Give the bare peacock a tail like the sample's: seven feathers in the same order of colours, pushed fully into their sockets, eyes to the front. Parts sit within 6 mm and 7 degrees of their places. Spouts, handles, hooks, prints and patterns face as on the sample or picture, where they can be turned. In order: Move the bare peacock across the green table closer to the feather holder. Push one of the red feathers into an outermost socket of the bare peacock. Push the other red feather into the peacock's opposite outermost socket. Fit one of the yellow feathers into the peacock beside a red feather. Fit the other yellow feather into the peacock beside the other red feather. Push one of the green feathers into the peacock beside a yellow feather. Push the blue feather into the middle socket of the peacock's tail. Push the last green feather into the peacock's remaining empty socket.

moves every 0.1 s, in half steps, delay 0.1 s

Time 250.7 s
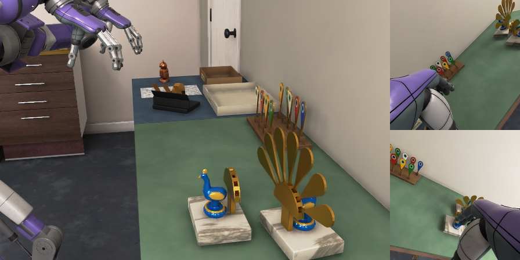C522 R444555494500600500599500485096t515488623i521606624m504606625r487607622e392527430 L441565592500600500401500515096t515512623i521394624m504394625r488393622e395560654

hold
B504501500
B513503501
B526506503
B540509504
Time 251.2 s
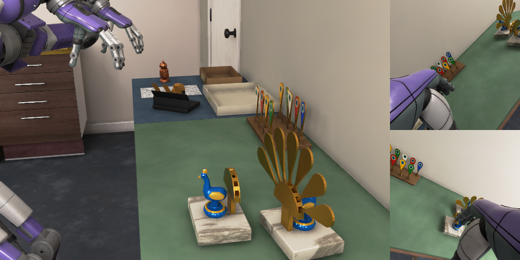C522 R447554495500600500599500485096t515488623i521606624m504606625r487607622e397527430 L445565593500600500401500515096t515512623i521394624m504394625r488393622e400560654

B551511505
B559513506
B563514507
B565515507
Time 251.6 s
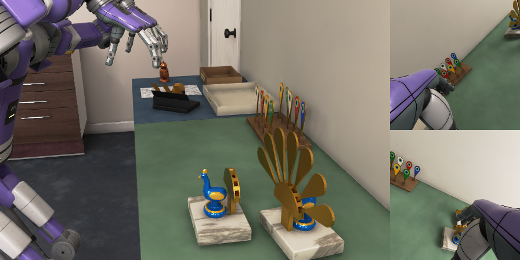C522 R473555498500600500599500487096t515488623i521606624m504606625r487607622e422527433 L469565596500600500401500513096t515512623i521394624m504394625r488393622e421560657

B563514506
B559513506
B551512505
B542510504
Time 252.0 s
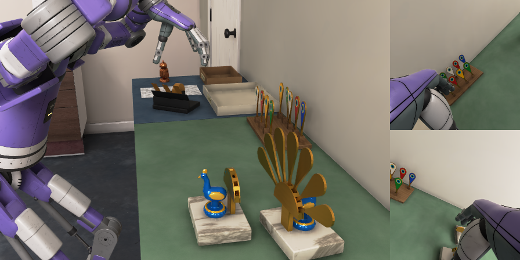C522 R499555502500600500599500488096t515488623i521606624m504606625r487607622e449527436 L493565600500600500401500512096t515512623i521394624m504394625r488393622e444560660

B531507503
B517503502
hold
hold
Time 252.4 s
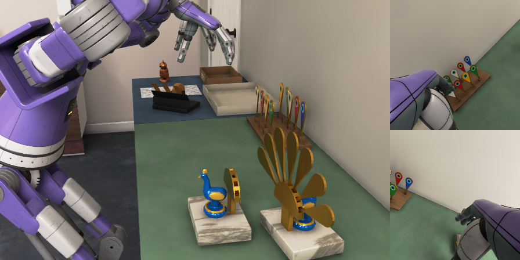C522 R508555504500600500599500489096t515488623i521606624m504606625r487607622e459527437 L502565602500600500401500511096t515512623i521394624m504394625r488393622e453560661

hold
hold
hold
hold
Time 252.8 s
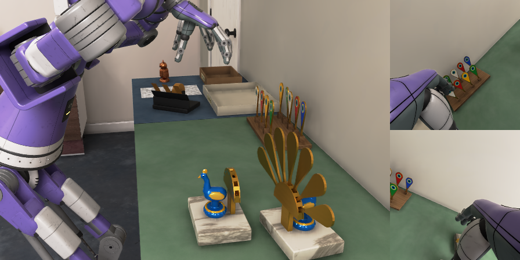C522 R507555504500600500599500489096t515488623i521606624m504606625r487607622e458527437 L501565602500600500401500511096t515512623i521394624m504394625r488393622e452560661

hold
hold
hold
E500502
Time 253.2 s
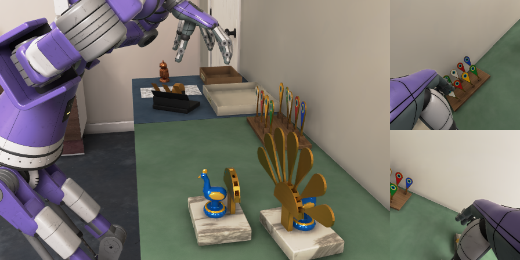C522 R507555504500600500599500489096t515488623i521606624m504606625r487607622e458527437 L501565602500600500401500511096t515512623i521394624m504394625r488393622e452560661

E500518
E501544
E501568
E502573
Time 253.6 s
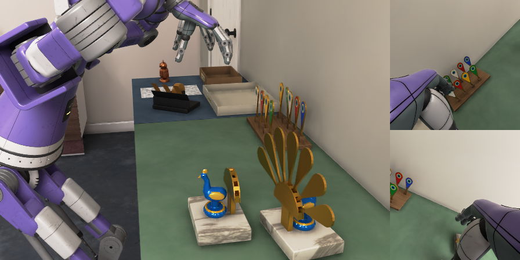C522 R507555504500600500599500489096t515488623i521606624m504606625r487607622e458527437 L501565602500600500401500511096t515512623i521394624m504394625r488393622e452560661

E501554
hold
hold
hold
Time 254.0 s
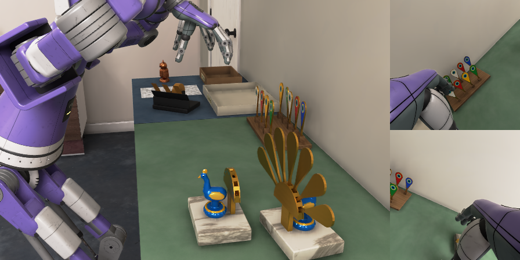C522 R507555504500600500599500489096t515488623i521606624m504606625r487607622e458527437 L501565602500600500401500511096t515512623i521394624m504394625r488393622e452560661

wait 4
Lr500501500
Li501500500m501500500r500518501
Li502500500r501549490
Lm502500500r502563461
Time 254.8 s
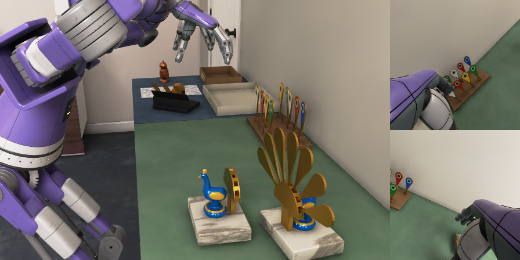C522 R507555504500600500599500489096t515488623i521606624m504606625r487607622e458527437 L501565602500600500401500511096t515512623i522395624m505394625r488414622e452560661

Li502500500r502546449
Lr502519460
Lr501503479
Lr500500492
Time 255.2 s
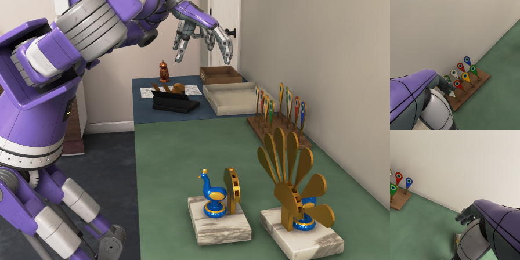C522 R507555504500600500599500489096t515488623i521606624m504606625r487607622e458527437 L501565602500600500401500511096t515512623i524395624m506394625r490460571e452560661

R500502498500498500500t500502501i500498501m500498500r500498500 Lt500498501i500505501m500502500r500500495
R499512490497488504500t500507501i500493501m500492500r500492500 Lt500493501i500511501m500508500
R497524478491476511500t500511501i500489501m500488500r500488500 Lt500489501i500514501m500512500
R497544462484458518500t500512501i500487500m500488500r500488500 Lt500488501i500512500m500512500
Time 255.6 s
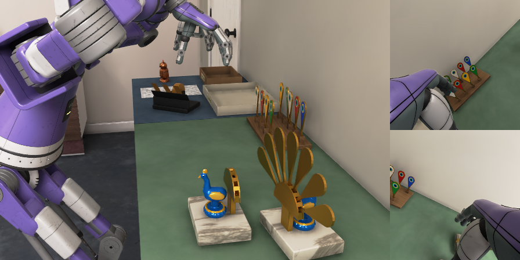C522 R507557502497600497600503497089t515495624i521598626m504599625r488599622e457529436 L501565602500600500401500511088t515506624i524405626m506401625r490460566e452560661

R495558446481442521500t500512500i500489500m500488500r500488500 Lt500487500i500511500m500512500
R492570437482430518500t500504500i500499500m500499500r500494500 Lt500488500i500511500m500512500
R489574431487426512500t501518500i500491501m500495500r500494500 Lt500488500i500511500m500512500
R484578427490422501500t500503500i500496500e422558446 Lt500488500i500511500m500512500
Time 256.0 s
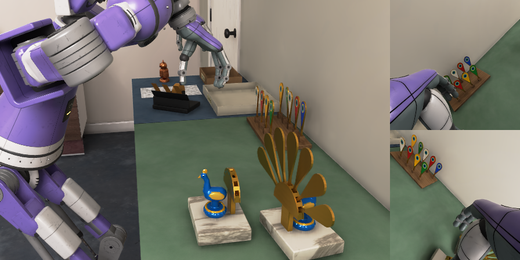C522 R505570489489598482590517540070t515506625i521590626m504591625r488589622e450540427 L501565602500600500401500511059t515491624i524419626m506416625r490460566e452560661

R482578426495422493500t500503500i500497500m500495500e408552448 Lt500489500i500512500m500512500
R480574428498424482500t500501500i500501500m500498500 Lt500490500i500512500m500512500
R482574428500428472500t500498500i500500499m500498500 Lt500491500i500506500m500511500
R483572430501430464500i500499500 Lt500491500i500505500m500505500
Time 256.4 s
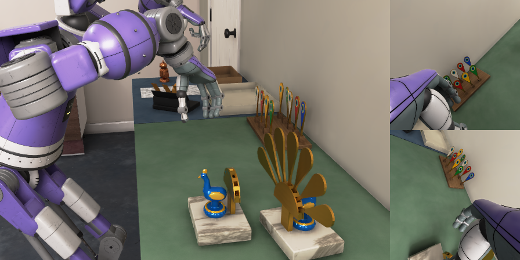C522 R502586474512597480559510580061t515511625i521586626m504587625r488586622e428550418 L501565602500600500401500511032t515479625i524432626m506430625r490460566e452560661

R481570432500434458500 Lt500497500m500504500
R483564436500440456500 Lt500496500
R484560440498446456500 Lt500496499i500503499m500503499r500500499
R487556445496448456500 Lt500498500i500500499m500501500
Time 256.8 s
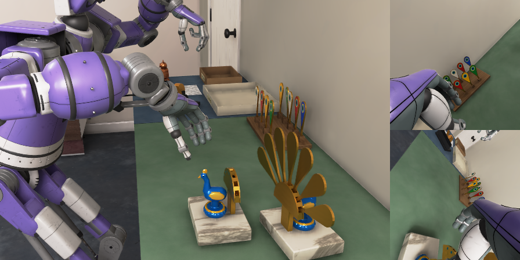C522 R500599461546589493521497598062t515508625i521585626m504586625r488586622e407553416 L501565602500600500401500511023t515473624i524435626m506434625r490460566e452560661

R489558449494448454500 Lt500499500
R494556456494452456500 Li500499500
R505548475496466468500 Lr500500501
R511538490497478480500
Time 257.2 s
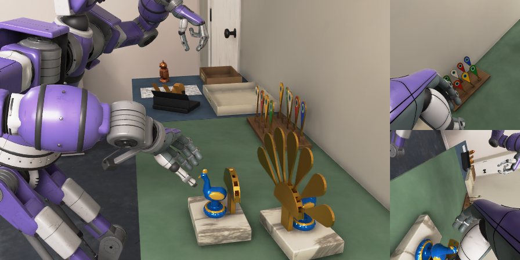C522 R500609453569572508490499599062t515508625i521585626m504586625r488586622e402554416 L501565602500600500401500511022t515472624i524435625m506435625r490460566e452560661

R510522501
R502508502497496496500
hold
hold
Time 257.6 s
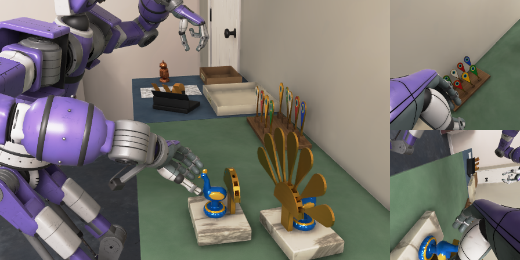C522 R501612454571569511485500599062t515508625i521585626m504586625r488586622e404554416 L501565602500600500401500511022t515472624i524435625m506435625r490460566e452560661

hold
R513512504m500499500r500499500
R525526507t500504500i500497500m500495500r500495500
R537538507
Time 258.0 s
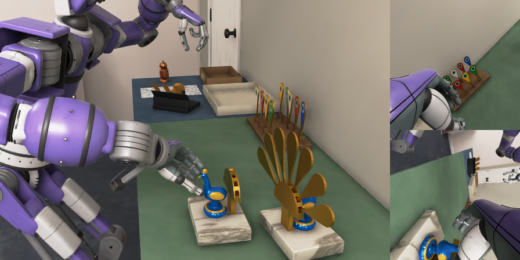C522 R503614454571569511485500599061t515509625i521585626m504584625r488585622e407555416 L501565602500600500401500511022t515472624i524435625m506435625r490460566e452560661

R541540507i500497500m500495500r500495500
R539538507t500504500i500496500m500495500r500495500
R531532506i500496500m500495500r500495500
R516518502t500504500i500495500m500495500r500495500
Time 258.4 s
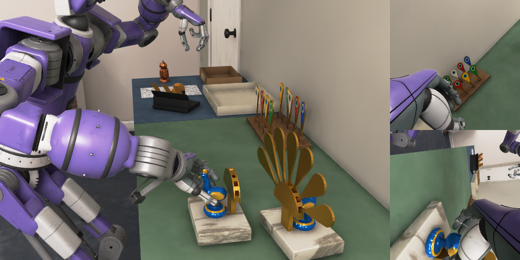C522 R511622456571570511485500599050t516514625i521580626m504578625r488578622e416558416 L501565602500600500401500511022t515472624i524435625m506435625r490460566e452560661

R506506499500500500500t499504500i500495500m500495500r500495500
R500500500t499504500i500494500m500495500r500495500
Rt500504500i500494500m500495500r500495500
Rt500505500i500493500m500495500r500495500
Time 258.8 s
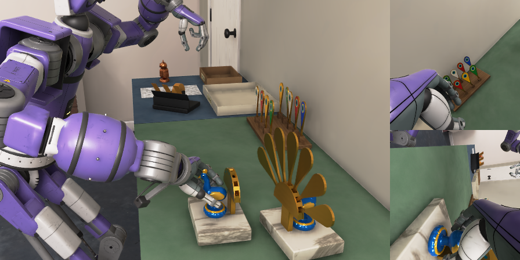C522 R512623456571570511485500599040t515518625i521573626m504572625r488572622e417559416 L501565602500600500401500511022t515472624i524435625m506435625r490460566e452560661

Rt500505500i500493500m500495500r500495500
Rt500505500i500493500m500495500r500495500
Rt500506500i500493500m500500499r500495500
Rt500506500i500493500r500495500
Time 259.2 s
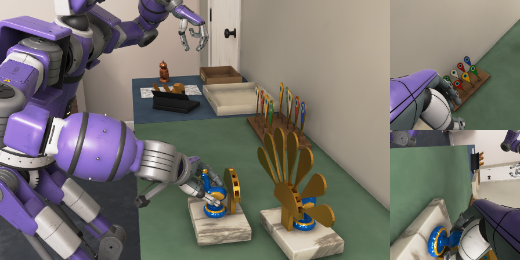C522 R512623456571570511484500599028t515524625i521565626m504569626r488566622e417559416 L501565602500600500401500511022t515472624i524435625m506435625r490460566e452560661

Rt500506500i500493500r500495500
Rt500506499r500495500
Rt500509498i500493498m500498500r500498499
Rt502525491i499485494m500493498r500496498
Rt504539482i499476489m500489497r501493498
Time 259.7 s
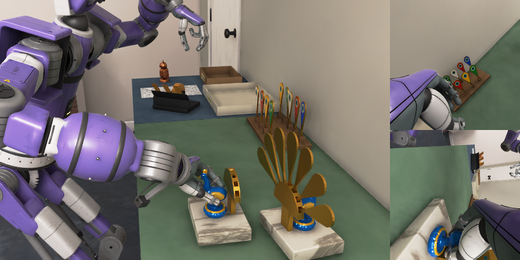C522 R512623456571570511485500599022t515528625i521561626m504569625r487563622e417559416 L501565602500600500401500511022t515472624i524435625m506435625r490460566e452560661

R500496500t505542479i498475488m500488496r501494498
R500482500t505542479i500474488m501488496r501494498
R502466502i502473488m501488496r501493498
R500458512t503541479i498474488
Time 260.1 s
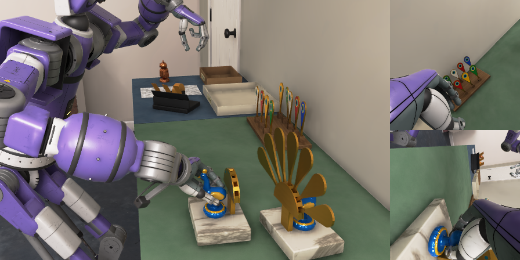C522 R512622456571570511484500599018t518531624i522560626m505568625r488561621e417559416 L501565602500600500401500511022t515472624i524435625m506435625r490460566e452560661

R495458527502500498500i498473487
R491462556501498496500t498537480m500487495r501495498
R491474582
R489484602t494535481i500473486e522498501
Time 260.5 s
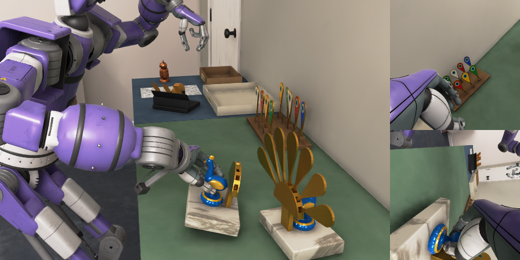C522 R511616463571569512484500599012t523536623i519559626m504566625r488558620e416558416 L501565601500600500401500511022t515472624i524435625m506435625r490460566e452560661

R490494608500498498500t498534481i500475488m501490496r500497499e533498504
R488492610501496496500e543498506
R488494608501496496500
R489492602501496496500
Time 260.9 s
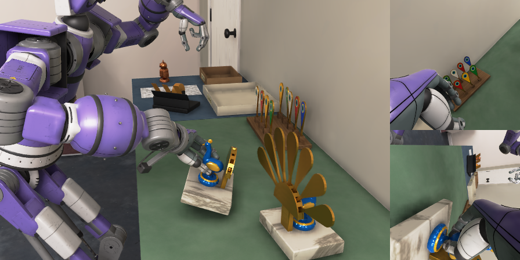C522 R510616485572568513482500598010t526537622i522559626m504565625r488556620e425557417 L501565602500600500401500511022t515472624i524435625m506435625r490460566e453560661

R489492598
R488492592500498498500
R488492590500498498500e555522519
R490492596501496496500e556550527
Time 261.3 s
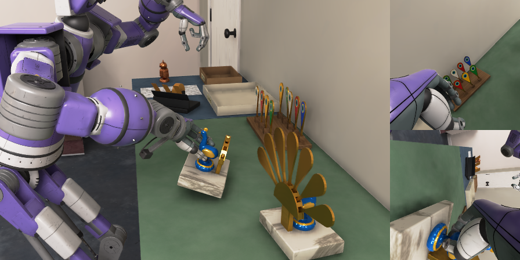C522 R508616505573567514480501598010t527538622i522559626m505565625r488555620e438558420 L501565602500600500401500511022t515472624i524435625m506435625r490460566e453560661

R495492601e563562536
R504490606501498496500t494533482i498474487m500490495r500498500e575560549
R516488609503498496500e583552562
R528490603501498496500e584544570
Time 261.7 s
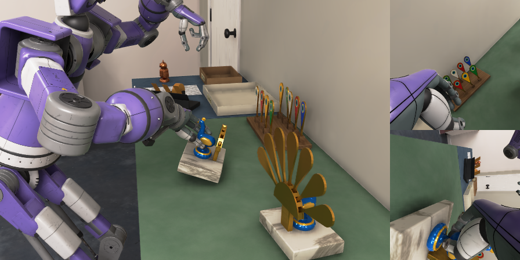C522 R508616526574566516479501598009t527538622i521559626m504565625r488555620e453571430 L501565602500600500401500511022t515472624i524435625m506435625r490460566e452560661

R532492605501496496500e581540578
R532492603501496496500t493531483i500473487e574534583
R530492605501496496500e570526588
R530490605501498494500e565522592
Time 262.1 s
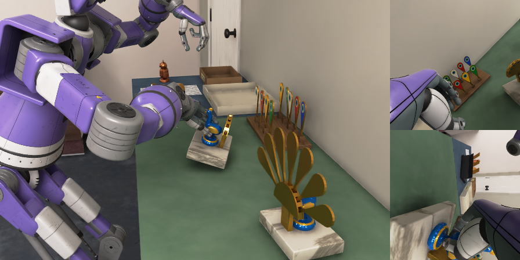C522 R515616547574564518477500597009t527539622i520560626m504565625r488554620e468578447 L501565602500600500401500511022t515472624i524435625m506435625r490460566e452560661

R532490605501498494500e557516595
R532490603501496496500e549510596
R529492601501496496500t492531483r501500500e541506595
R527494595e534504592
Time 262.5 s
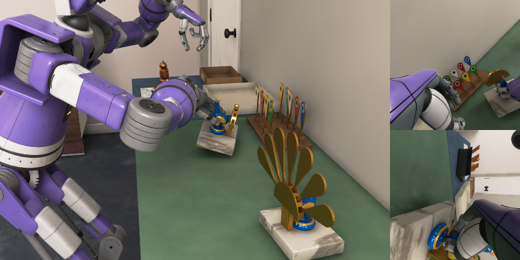C522 R522616569575563519475501597009t527538622i520560626m504565625r488554620e479582467 L501565602500600500401500511022t515472624i524435625m506435625r490460566e452560661

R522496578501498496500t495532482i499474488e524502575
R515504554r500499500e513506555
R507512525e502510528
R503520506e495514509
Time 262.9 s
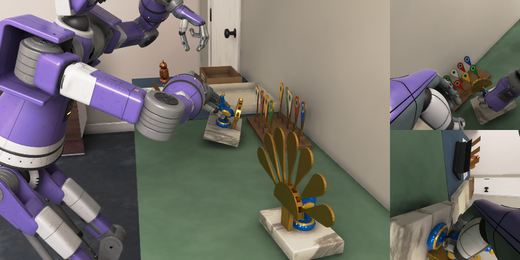C522 R526618584576562520474501597009t528539622i523560626m504565625r488555620e482583479 L501565602500600500401500511022t515472624i524435625m506435625r490460566e452560661

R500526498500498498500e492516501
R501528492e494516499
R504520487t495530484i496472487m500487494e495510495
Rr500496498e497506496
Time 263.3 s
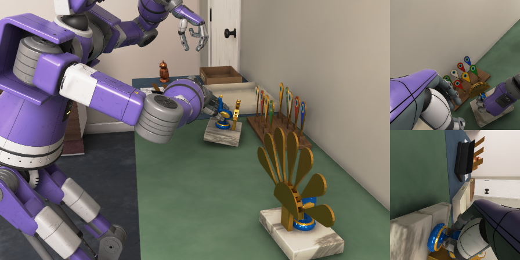C522 R525621586577560522472500596009t526540621i523561626m504567626r488556621e481586480 L500565602500600500401500511022t515472624i524435625m506435625r490460566e452560661

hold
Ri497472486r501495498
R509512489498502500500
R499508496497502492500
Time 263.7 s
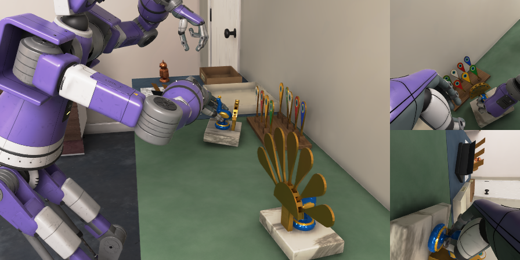C522 R525621586577560522472500596009t526540621i521561626m503567626r488557621e481586480 L501565602500600500401500511022t515472624i524435625m506435625r490460566e452560661

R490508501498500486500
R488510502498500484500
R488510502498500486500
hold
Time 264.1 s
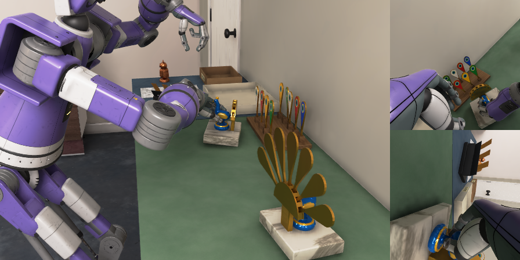C522 R523622586582554520473505596009t525539621i521560626m503567626r488556621e478591481 L501565602500600500401500511022t515472624i524435625m506435625r490460566e452560661

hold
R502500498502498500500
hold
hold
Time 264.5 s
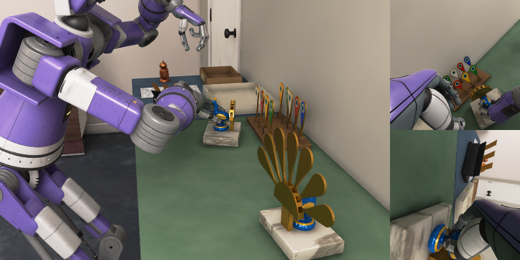C522 R522623586583552520473507596009t525539622i521560626m503567626r488556621e478592481 L501565602500600500401500511022t515472624i524435625m506435625r490460566e452560661

R502504500t498521490i499482492m501492496r500497499
R502502500t499505498i500496498m500498499r500499500
Rt500499500i500501500m500501500r500501500
Rt500499500i500501500m500501500r500502500
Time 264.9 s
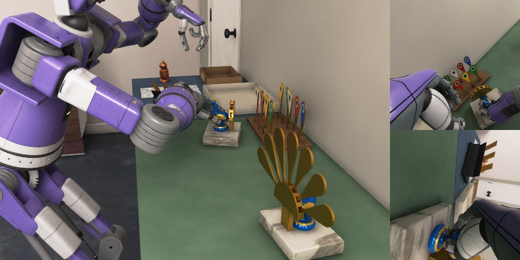C522 R522623586583552520473506596012t527538622i522562626m503568626r488556621e478592481 L501565602500600500401500511022t515472624i524435625m506435625r490460566e452560661

Rt499499500i499502500m500502500r500503500
R500500498t498498500i499502500m500503500r500503500
R487494494t495491501i499508499m500506499r500510501
R470486488t490481503i499514499m500511500r500515501
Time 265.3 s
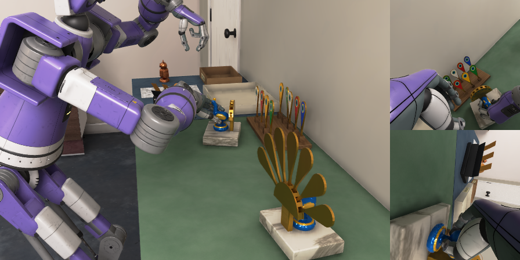C522 R522622587583551521473506596020t527534622i521567626m503571626r488561621e478592481 L501565602500600500401500511022t515472624i524435625m506435625r490460566e452560661

R450476484t486473502i499519498m500515500r500519501
R439470482t490474501i500520498m500515500
R446470485t496487500i500510500m501509500r500513500e498496484
R460476487t500497500i501502501m501503500
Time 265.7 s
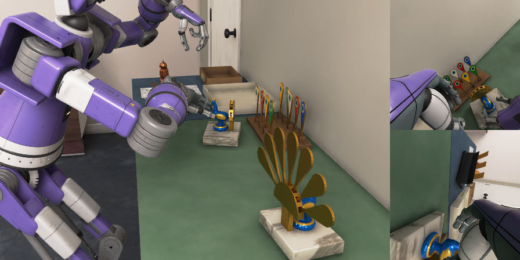C522 R511616584583552521472505596067t514506624i520589624m504588625r487580622e477592477 L501565602500600500401500511022t515472624i524435625m506435625r490460566e452560661

R479488493i501497501m500498500r500506500
Rm500497500
hold
hold
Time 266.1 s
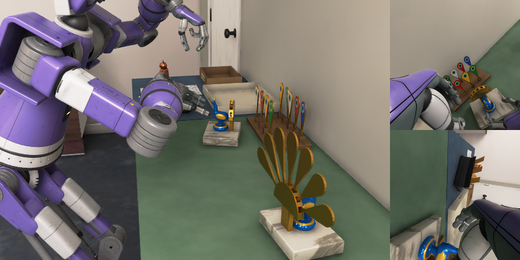C522 R508615583583552521473506596062t515508624i521586625m504585626r487586622e477592476 L501565602500600500401500511022t515472624i524435625m506435625r490460566e452560661

E502500
E519496
E548490
E581483
E603478
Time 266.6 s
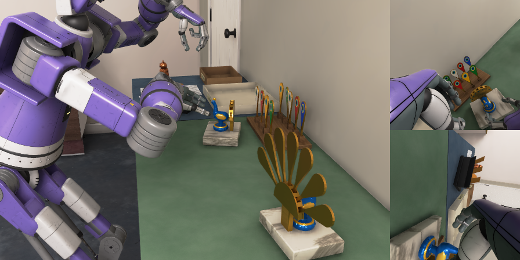C522 R508615583583552521473506596062t515508624i521586625m504585626r487586622e477592476 L501565602500600500401500511022t515472624i524435625m506435625r490460566e452560661

E604477
E584481
hold
hold
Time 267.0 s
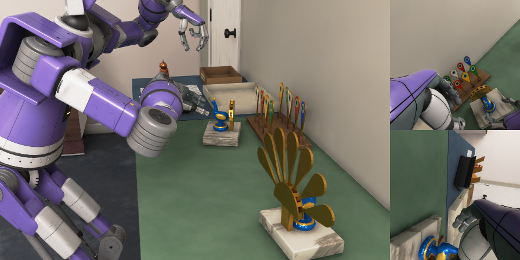C522 R508615583583552521473506596062t515508624i521586625m504585626r487586622e477592476 L501565602500600500401500511022t515472624i524435625m506435625r490460566e452560661

hold
hold
hold
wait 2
Rt500505500i500496500m500495500r500496500 L509500489493504506500e511500494
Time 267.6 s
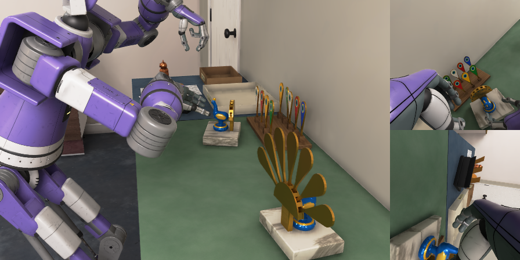C522 R508615583583552521473506596062t515508624i521586625m504585626r487586622e477592476 L501565602500600500401500511022t515472624i524435625m506435625r490460566e452560661

Ri500495500r500495500 L520500474484506511500e522502490
Rt500505500m500495500r500495500 L536502453474510519500e548518475
Rt500505500i500495500m500495500r500495500 L547504438466514527500
R500500500i500495500m500495500r500495500 L561506422458518536500
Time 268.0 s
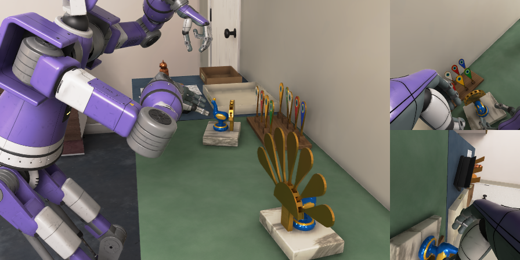C522 R508614583583552521473506596053t515513624i521581625m504580626r487581622e477592476 L505565595490599487402492517022t515472624i524435625m506435625r490460566e461563657

Rt500504500i500495500m500495500r500495500 L569506413455520541500
Rt500504500i500495500m500494500r500495500 L572508407456520546500
Rt500504500i500495500m500494500r500495500 L572508403458522549500
Rt500504500i500495500m500494500r500495500 L571510405462520551500e576506407
